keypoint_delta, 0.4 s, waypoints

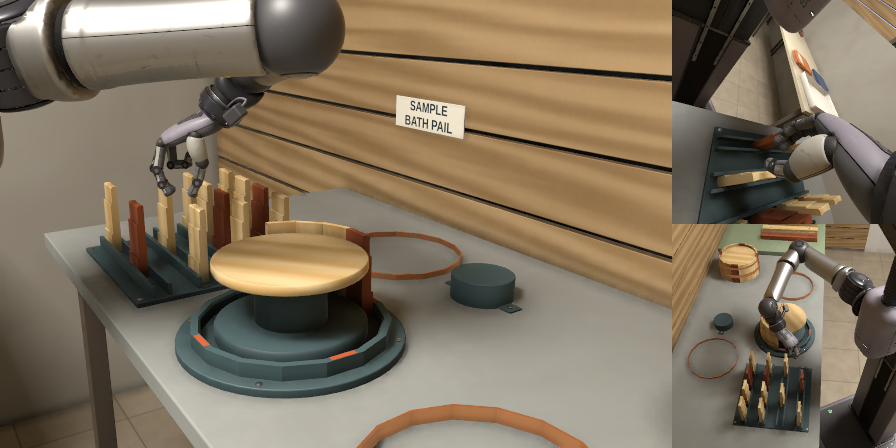R -219 237 948, -7 100 1, -99 -7 12, 20, tips 13 23 104, 20 55 105, 5 56 105, -8 34 55. Base. Camera 380, 0 29 96, 100 0 0

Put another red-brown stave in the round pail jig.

R442501530497500511502500474t500500500i500500500m500501500r500500500 B500500500
